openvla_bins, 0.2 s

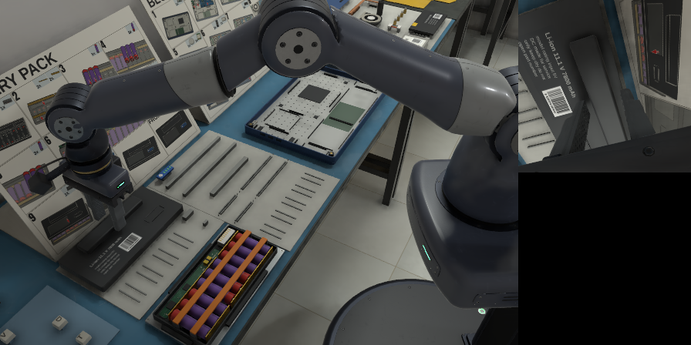R -263 79 873, 1 74 67, -86 -34 39, 38. Camera 687, -1 -74 -68

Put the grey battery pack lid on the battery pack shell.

129 132 131 128 128 128 88
